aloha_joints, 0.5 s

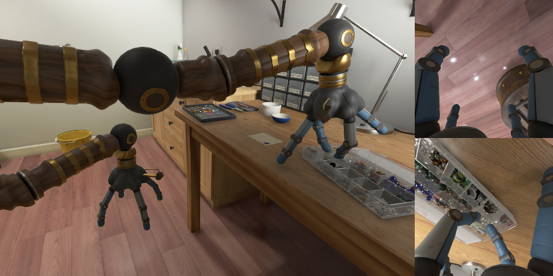R joints 5 76 27 34 -29 -92 -80, 971 -459 794, 21 -11 -97, 50 86 1, 26, tips 0 -23 179, 146 0 157, 0 22 178, -146 0 158. L joints -79 44 88 100 -45 -98 74, 587 22 497, 0 0 -100, 0 -100 0, 195, tips 0 110 179, 110 0 179, 0 -110 179, -110 0 179. Torso joints 92. Camera 345 -670 1051, 60 70 -37, 76 -65 1
[-1.387, 0.770, 1.528, 1.737, -0.780, -1.716, 1.300, 1.00, 0.000, 0.110, 0.179, 0.110, 0.000, 0.179, 0.000, -0.110, 0.179, -0.110, 0.000, 0.179, 0.094, 1.323, 0.467, 0.585, -0.506, -1.606, -1.403, 0.13, 0.000, -0.023, 0.179, 0.146, 0.000, 0.157, 0.000, 0.022, 0.178, -0.146, 0.000, 0.158, 0.092]

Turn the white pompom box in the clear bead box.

[-1.387, 0.770, 1.529, 1.737, -0.780, -1.716, 1.300, 1.00, 0.000, 0.110, 0.179, 0.110, 0.000, 0.179, 0.000, -0.110, 0.179, -0.110, 0.000, 0.179, 0.107, 1.354, 0.464, 0.511, -0.509, -1.581, -1.383, 0.13, 0.000, -0.023, 0.179, 0.146, 0.000, 0.158, 0.000, 0.021, 0.178, -0.146, 0.000, 0.158, 0.092]
